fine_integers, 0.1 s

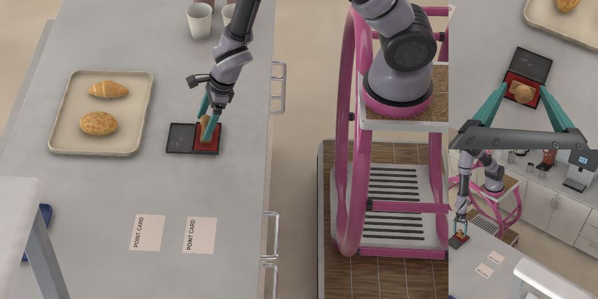R 289 -599 58, 9 -32 -94, -96 -28 0, 70. Camera 1691 -384 1484, -68 -8 -73, -8 100 -3
28895,-59949,5770,23290,-17407,3968,6994

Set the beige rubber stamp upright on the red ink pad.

28888,-59950,5793,23291,-17408,3978,8000
